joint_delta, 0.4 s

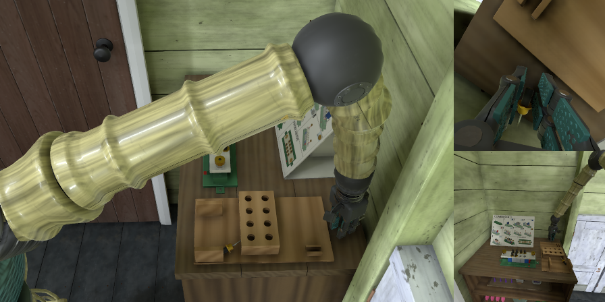R joints 135 51 -21 98 -48 -20 37, 545 -734 854, 6 -7 -100, 70 72 -1, 20. Torso joints 764. Base. Camera -161 -662 1852, 63 22 -74, 33 -94 0

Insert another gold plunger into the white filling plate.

R475495510496501518507500 B500500500
